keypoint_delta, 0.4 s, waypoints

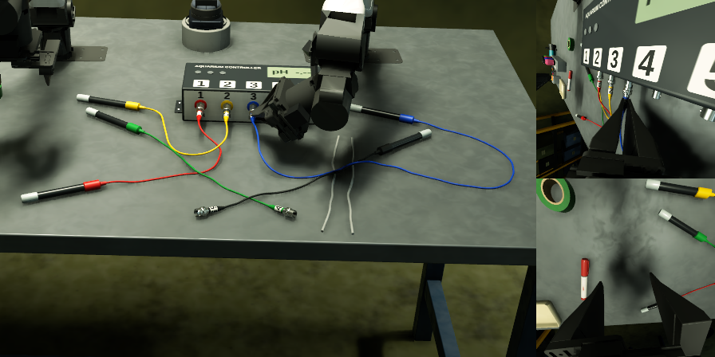R -372 664 1305, -2 100 3, 100 1 8, 75. L 11 737 1343, -75 63 20, 64 77 -2, 7. Camera 1629, 2 54 84, 100 -4 0

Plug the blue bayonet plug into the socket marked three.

L500501503497495503503503502
